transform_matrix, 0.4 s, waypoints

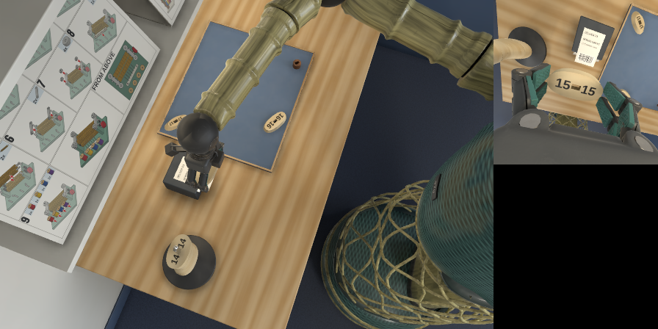R 737 87 279, 1 0 -100, -5 -100 0, 90. Base. Camera 527 401 1369, 10 -31 -95, -95 -30 0
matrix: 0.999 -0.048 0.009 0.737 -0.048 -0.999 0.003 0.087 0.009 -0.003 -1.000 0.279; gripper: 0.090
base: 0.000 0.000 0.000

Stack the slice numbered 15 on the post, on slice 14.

matrix: 0.999 -0.049 0.013 0.709 -0.049 -0.999 0.012 0.227 0.012 -0.013 -1.000 0.325; gripper: 0.078
